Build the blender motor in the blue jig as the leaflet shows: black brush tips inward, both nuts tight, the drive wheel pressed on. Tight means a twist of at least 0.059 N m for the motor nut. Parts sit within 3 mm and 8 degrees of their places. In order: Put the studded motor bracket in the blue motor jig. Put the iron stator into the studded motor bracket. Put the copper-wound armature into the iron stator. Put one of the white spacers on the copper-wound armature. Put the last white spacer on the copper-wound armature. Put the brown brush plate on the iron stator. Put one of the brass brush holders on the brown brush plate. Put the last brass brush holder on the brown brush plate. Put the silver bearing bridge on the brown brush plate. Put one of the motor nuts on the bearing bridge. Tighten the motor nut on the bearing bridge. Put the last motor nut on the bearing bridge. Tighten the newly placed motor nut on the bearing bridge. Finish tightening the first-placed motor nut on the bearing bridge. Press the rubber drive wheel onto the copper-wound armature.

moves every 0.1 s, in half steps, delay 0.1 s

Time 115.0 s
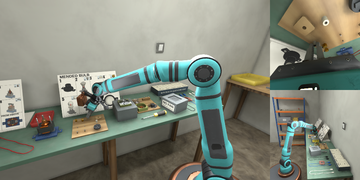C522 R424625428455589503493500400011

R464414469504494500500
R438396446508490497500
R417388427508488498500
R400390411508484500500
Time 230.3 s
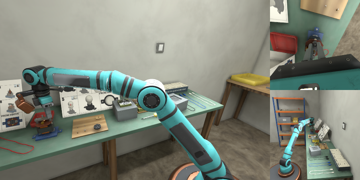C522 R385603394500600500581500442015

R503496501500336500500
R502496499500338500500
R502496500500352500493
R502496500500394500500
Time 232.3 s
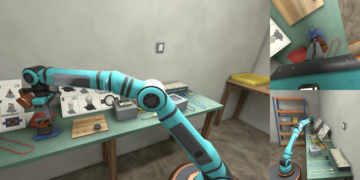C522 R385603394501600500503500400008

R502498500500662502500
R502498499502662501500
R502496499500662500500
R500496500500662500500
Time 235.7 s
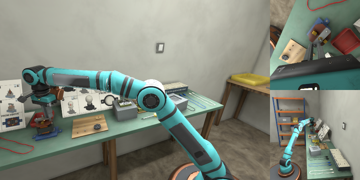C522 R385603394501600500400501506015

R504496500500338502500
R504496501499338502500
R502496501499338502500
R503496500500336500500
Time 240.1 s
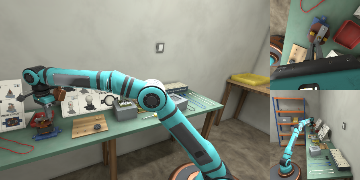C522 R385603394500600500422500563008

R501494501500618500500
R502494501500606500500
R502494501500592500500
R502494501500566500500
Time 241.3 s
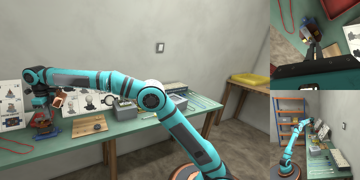C522 R385603394501600500494500600011

hold
hold
R502496500
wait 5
R502496498500462500500
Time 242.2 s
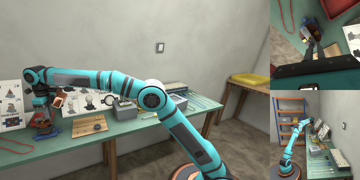C522 R385603394500600500494500600015

R502496498500424500500
R502496498500388500500
R502496500500372500500
R504496501500366500500
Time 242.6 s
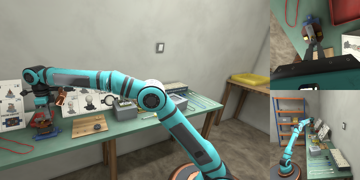C522 R385603394500600500452501588015

R504498500500370500485
R503498500502402501500
hold
hold
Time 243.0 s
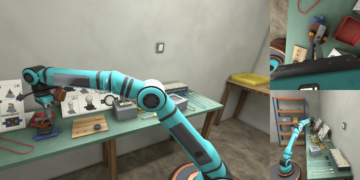C522 R385603394500600500414500551008

R503498501500494500500
R503498501500514500500
R503498501500534500500
R503498501500550500500
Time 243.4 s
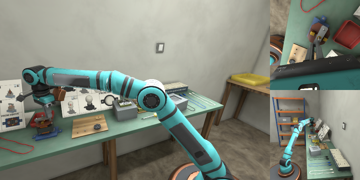C522 R385603394500600500412500548008

R503498501500554500500
R503498501500542500500
R503498500500526500500
hold
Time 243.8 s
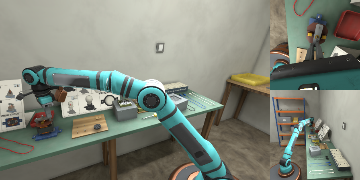C522 R385603394500600500427500568008

hold
hold
hold
hold
R503498500500500500514
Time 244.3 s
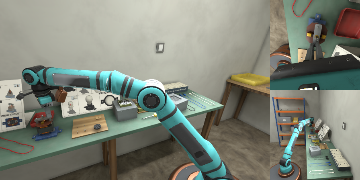C522 R385603394500600500429500570008

R503498500500500500507
hold
hold
hold
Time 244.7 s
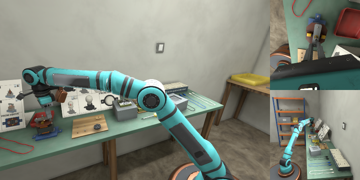C522 R385603394501600500429500570015

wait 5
R503478500
R506460500500496503500
R516448502501480507500
R530450502503456511500
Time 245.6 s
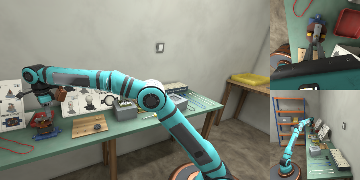C522 R385601394500600500428500570015

R549470503507426519500
R565496502511402525505
R576514503516384526500
R581526503518372522500
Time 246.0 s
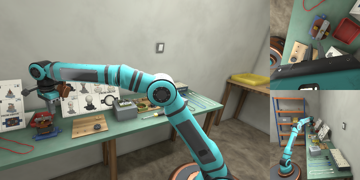C522 R392597395491600501409491540020

R579530502522366515500
R577534501526364508500
R576534502526364502500
R577536502527362497500
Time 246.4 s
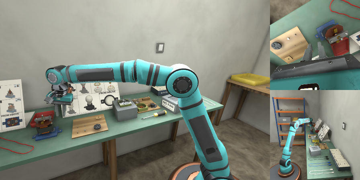C522 R403602395482598503405483473020

R585546503524362492500
R592556502520366486500
R605574502514380478500
R608584501506398472500
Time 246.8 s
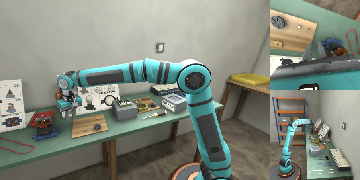C522 R417610395485599502451495413020

R597580501502424471500
R578564501499446475500
R552540500499468484500
hold
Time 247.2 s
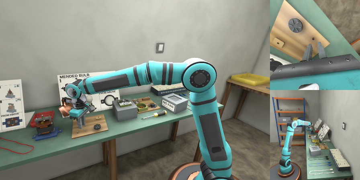C522 R429621396498600500484500401020

hold
hold
hold
hold
hold
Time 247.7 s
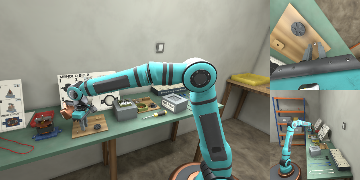C522 R431623395500600500486500401020

R502504500
R502512500498498498500
R502520500
R502524500
hold
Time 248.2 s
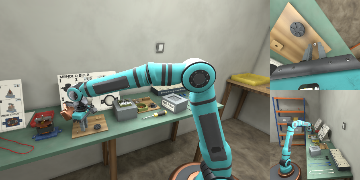C522 R431625395500600499487499401020

R502508500
hold
R502498502500500502497
R502498500500500502496
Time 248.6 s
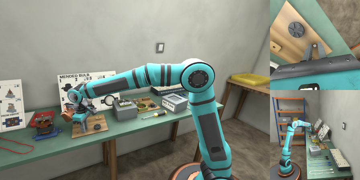C522 R430627395501600499487499401020

hold
R502498500500500500497
hold
R502498500500500500497
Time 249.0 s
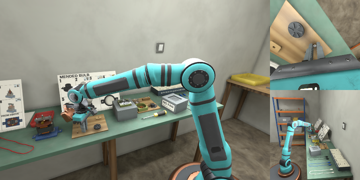C522 R430627395500600499487499401013

R502496500
R502496500500500500497
hold
hold
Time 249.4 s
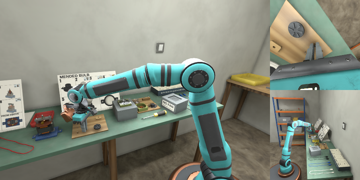C522 R430627395500600499487499401007

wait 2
R502478500500498502500
R496460501501490504500
R478438499504466512500
R455428495509438521500
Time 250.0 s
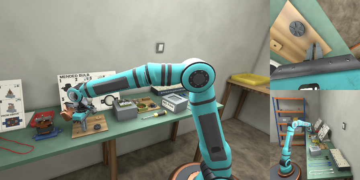C522 R430623396499600500491499400007

R433422494514410529500
R418420492520392536500
R412418492524380535500
R411422492531374531500
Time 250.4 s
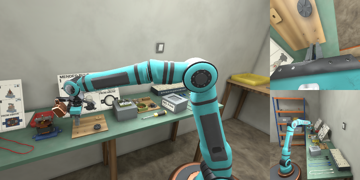C522 R419612394483598503539510408007

R414428492536370524500
R418436491540368518500
R423444490542366510500
R429450490545366505500
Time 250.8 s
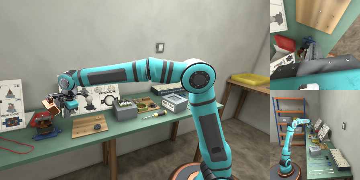C522 R406602393469595505584529455007

R432454491546364501500
R433460492547364496500
R429460492543364489500
R425460489542366484500
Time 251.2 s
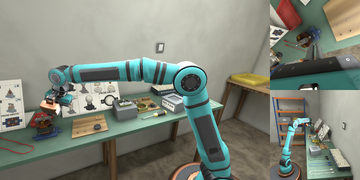C522 R397597392467594505593532518007

R418460489534374475500
R414462488528382467500
R420466488517402463500
R429476489510422465500
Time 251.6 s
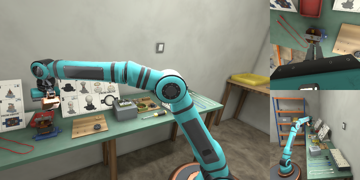C522 R384591390477597503565513575007

R441482489504440466500
R451496490503452470500
R465516493500464475500
R480524496
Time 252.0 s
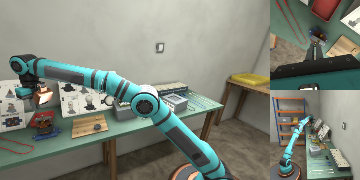C522 R374589389494600501536501593007

hold
hold
R504500499
hold
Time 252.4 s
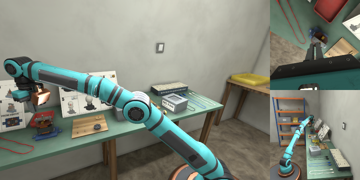C522 R373592389498600501532500595007

hold
hold
R502512499500498500500
R499526498499498498500
R497542499499496498500
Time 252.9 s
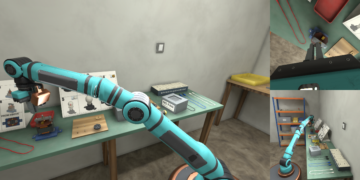C522 R373593389498600501532500595007

R497546499499496496500
R497534499
R500518500
R502506499
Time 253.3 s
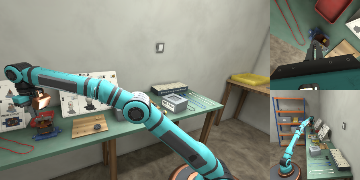C522 R372599388500600500530500595007

hold
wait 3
R504498501
hold
R504500501
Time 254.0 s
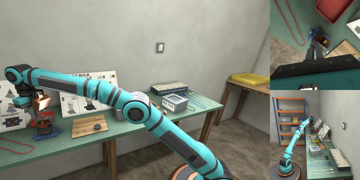C522 R372600388500600500530500595007

R504502501
R504506501
R504506499
R504506499
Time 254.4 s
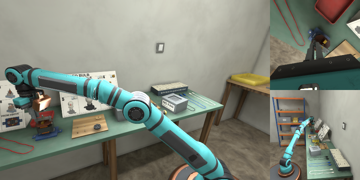C522 R372601388500600500530500595007

R502506499
R502504499
hold
R502496499
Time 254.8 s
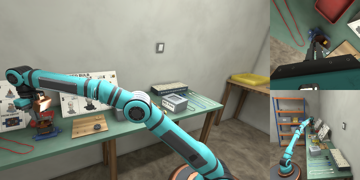C522 R372602388500600500530500595008

hold
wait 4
R502496499501544502500
R502496499501588502500
R502496499500628500500
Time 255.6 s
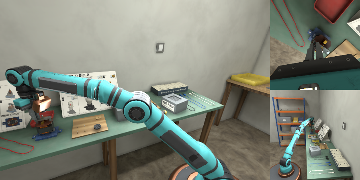C522 R372602388500600500543500590007

R502496499498648501500
R502496499498654501500
R501496499499656501500
R500496500500656500500
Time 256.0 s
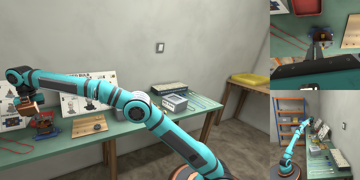C522 R372602388500600500593500536007

R500496500500656500500
R500496500500658502500
R502496500500658502500
R502496501500658502500
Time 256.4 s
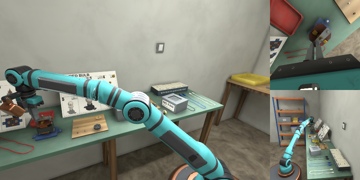C522 R372602388501600500594499467007

R501496502501656502500
R501496502500656500500
R501496501500656500500
R502496501499658502500
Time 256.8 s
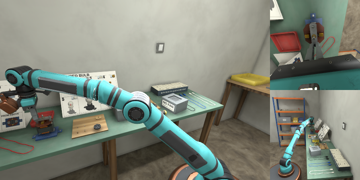C522 R372602389501600500542500409007

R502496501501658503500
R502496500502658502500
R502496500500656500500
R502496501500656500500
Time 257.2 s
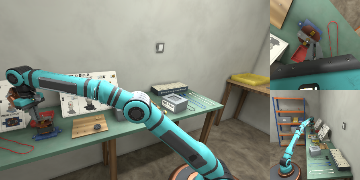C522 R372602389500600500454500411007

R503496501500656500500
R503496500500656500500
R503496500500658500500
R504496500500658500500
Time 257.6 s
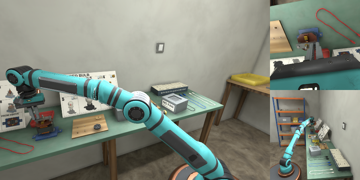C522 R372602389500600499404500470007

R504496499500658500500
R504496498500656500500
R504496500500656500500
R504496499500656500500
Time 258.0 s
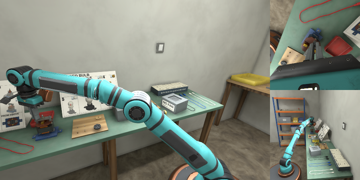C522 R372602389500600500408500539007

R504496498500656500500
R503496497500656500500
R503496500500630500500
R503496499500586500500
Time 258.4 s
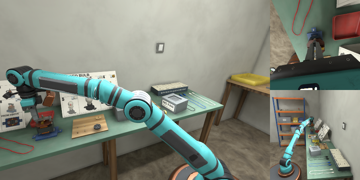C522 R372602389500600500472500596007

hold
hold
hold
hold
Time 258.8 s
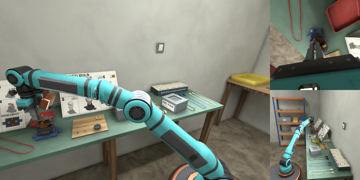C522 R372602389500600500491500600007

R502496500500502500507
hold
hold
hold
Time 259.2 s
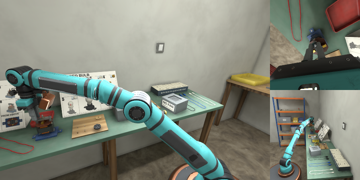C522 R372602388500600500492500600014

hold
R504496500500470500500
R504498500500426500500
R504498500500382500500
R504498499500356500500
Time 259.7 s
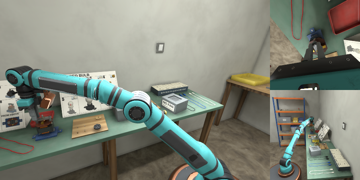C522 R372602389500600500474500597014

R503496499500344500500
R503496499500340500500
R503496500500338500500
R503496500500336500500
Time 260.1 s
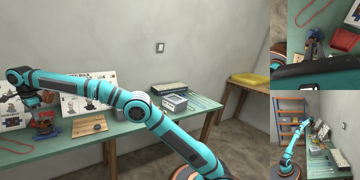C522 R372603388500600500414500550014

R503496501501336502500
R502496500500336502500
R502498500500338502500
R504496499500338500500
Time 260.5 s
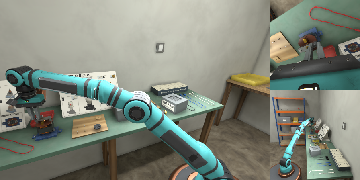C522 R372603389500600500408500460014

R503496499500338500500
R503496500500338500500
R503496500500338500500
R503498501500338500500
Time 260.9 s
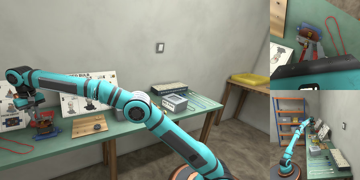C522 R372603388500600500468500405014

R504498501500338500500
R504498500498338500500
R504496500498336500500
R502496501499336502500
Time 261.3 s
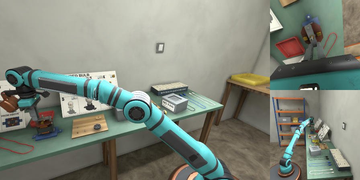C522 R372603388500600500539500408014

R502496501499336502500
R503496500500338500500
R503496500500338500500
R502496499500338500500
